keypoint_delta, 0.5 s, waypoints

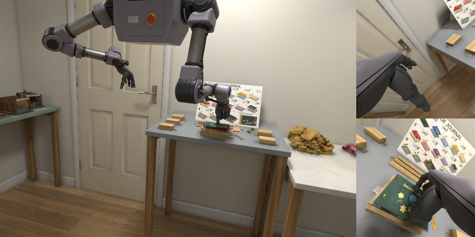R 249 329 1276, -1 100 2, 29 -1 96, 18, tips 15 23 109, 23 69 110, 5 43 74, -11 40 66, -27 37 59. L -310 184 1495, 0 100 0, -42 0 -91, 96, tips 15 12 123, 26 -105 124, 5 -106 125, -16 -106 122, -40 -102 103. Base. Camera 400, 2 24 97, 100 -7 0

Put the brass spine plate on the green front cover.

R587493501512500502493501496t500500499i500499500m500500500r500500500l500500500 L500500501 B500501500
